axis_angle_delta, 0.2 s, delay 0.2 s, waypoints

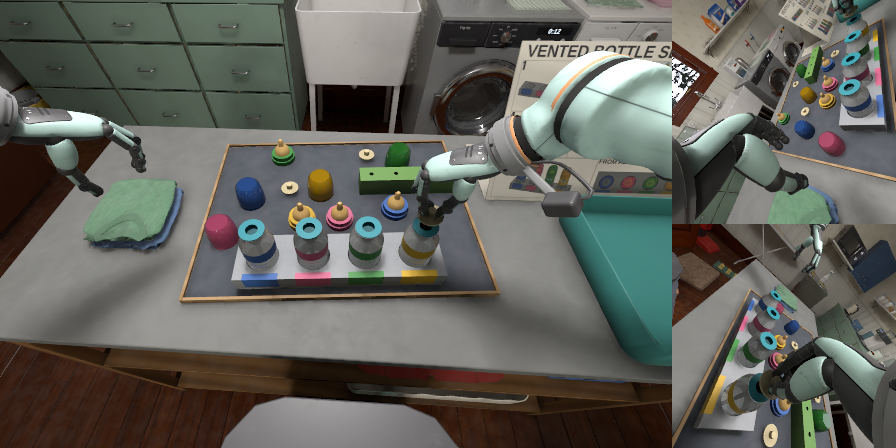R 421 -116 170, 0 0 -100, 35 94 0, 5, tips 12 30 105, 18 49 107, 4 45 105. L 420 325 214, 0 0 -100, -82 58 0, 46, tips 12 -10 105, 18 -68 105, 3 -69 105. Base. Head 3 45. Camera 153 5 493, 59 4 -81, 6 -100 -1

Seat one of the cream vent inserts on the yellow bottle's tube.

right position: -0.1 -0.2 -0.9; rotation: 1.00 0.09 0.05 9.9; gripper: 0.0; thumb: 0.2 0.9 -0.2; index: -0.1 -1.1 -0.4; middle: 0.0 -0.1 -0.1
left position: 0.0 0.0 0.0; gripper: 4.7; thumb: 0.0 0.2 0.0; index: 0.0 0.0 0.0; middle: 0.0 -0.1 0.0
base: 0.0 0.0 0.0
